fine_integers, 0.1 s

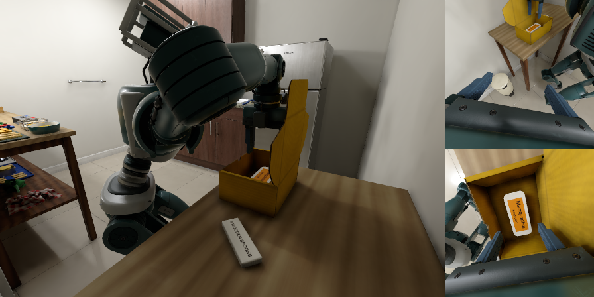R 286 -299 125, 2 2 -100, 63 -78 -1, 74. L 388 228 235, 6 -79 -61, -93 18 -32, 110. Base. Camera 22 -747 313, 29 90 -33, 95 -31 0
28560,-29923,12532,-29461,-10444,-418,7365,38843,22805,23513,14234,-20216,10448,11000,0,0,0

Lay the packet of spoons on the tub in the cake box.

28561,-29920,12499,-29465,-10453,-441,7365,38841,22807,23520,14234,-20217,10449,11000,0,121,-47
